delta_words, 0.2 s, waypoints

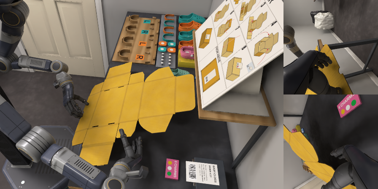R -25 721 449, -13 -14 98, 56 81 19, 96, tips 15 -13 123, 21 102 125, 4 107 126, -13 107 122, -28 105 102. L -274 849 678, 76 62 -22, 26 3 97, 70, tips 17 -4 125, 21 -89 126, 4 -89 125, -12 -90 122, -28 -91 109. Base. Camera 1618, 2 73 68, 100 -2 0

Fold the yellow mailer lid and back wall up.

R right 15 down 4 away 28 tipaway 0t500500500i500503499m500500500r500499500l501500500 L down 1 tipaway 0 close 1t501499500i500500500m500500500r500500500l500500500 B500500500
